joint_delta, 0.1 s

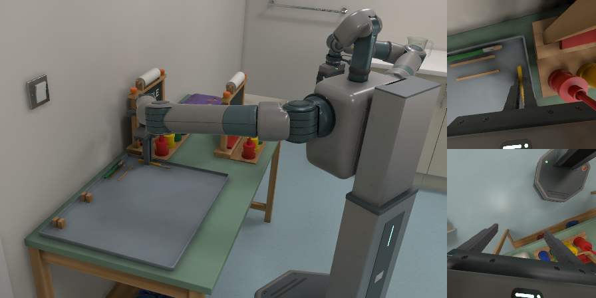R joints 106 75 -91 131 -78 97 -123, 423 -384 992, 1 0 -100, 0 100 0, 128. L joints 82 41 -97 69 89 -77 -123, 717 370 778, 0 -1 -100, 48 -88 1, 10. Torso joints 648. Base. Camera -676 1199 1671, 66 -59 -46, -64 -76 6

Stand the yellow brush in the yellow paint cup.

L503501501502501496500497 B500500500
